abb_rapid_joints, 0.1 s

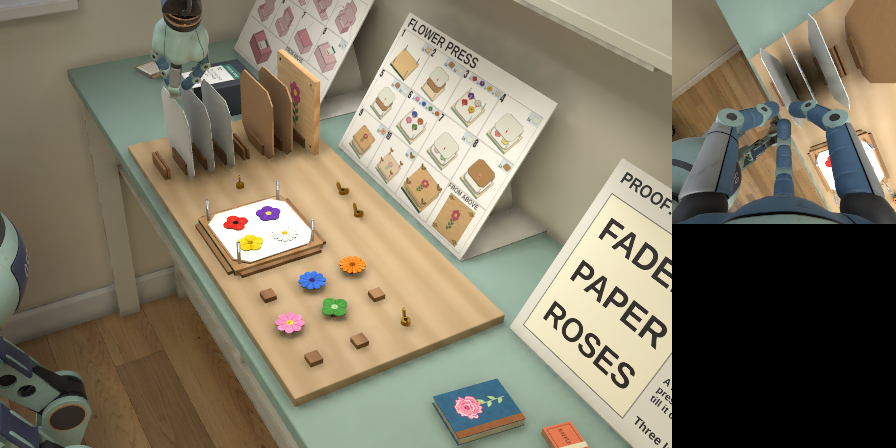R joints -12 12 118 30 45 42, 376 178 1005, -5 37 -93, 61 -72 -33, 14, tips 0 -15 147, 13 8 146, -13 7 146. Torso joints 283. Base. Camera 161 -1090 1632, 31 75 -59, 93 -36 3
MoveAbsJ [-12.1,12.4,118.4,30.0,44.5,41.7], vmax, fine, tool0;
g_MoveTo 13.9;
Set_thumb [0.0,-15.1,146.9];
Set_index [12.6,7.7,146.4];
Set_middle [-12.9,7.5,146.4];
Set_torso [283.0];
Set_base [0.0,0.0,0.0];

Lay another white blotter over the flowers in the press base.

MoveAbsJ [-12.7,12.5,118.3,30.9,44.6,42.2], vmax, fine, tool0;
g_MoveTo 13.5;
Set_thumb [0.0,-15.0,147.1];
Set_index [12.7,7.9,146.5];
Set_middle [-12.2,6.8,145.6];
Set_base [-0.2,-0.1,0.0];
